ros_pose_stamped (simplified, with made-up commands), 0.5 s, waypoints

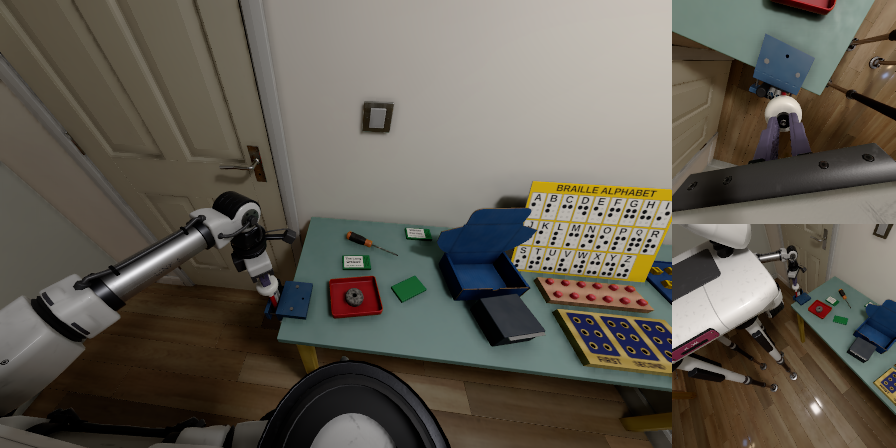R 526 246 157, 0 0 -100, -77 -63 1, 15. Base. Camera 251 14 655, 70 12 -70, 17 -99 0
pose: {position: {x: 0.5261, y: 0.2464, z: 0.1567}, orientation: {x: 0.904, y: -0.428, z: -0.001, w: 0.002}}
gripper: {position: 0.0154}
base: {forward: 0.0000, left: 0.0000, turn_left: 0.000}

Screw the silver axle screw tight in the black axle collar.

pose: {position: {x: 0.5266, y: 0.2467, z: 0.1576}, orientation: {x: 0.755, y: -0.655, z: -0.001, w: 0.001}}
gripper: {position: 0.0000}
base: {forward: 0.0000, left: -0.0001, turn_left: 0.000}
